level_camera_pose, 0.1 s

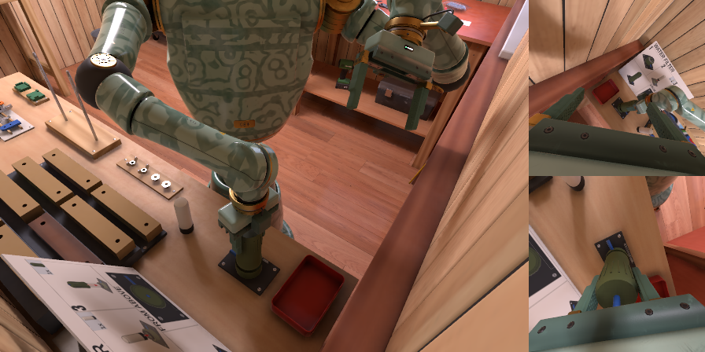R -14 570 377, -1 100 0, 74 0 68, 54. L 213 312 464, -24 67 -70, -94 -34 -1, 110. Base. Camera 1531, 2 71 70, 100 -3 0
R497643344499600500574500568054 L553578366476567430406466499110 B500500500

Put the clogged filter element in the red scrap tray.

R497642345501600501535499594043
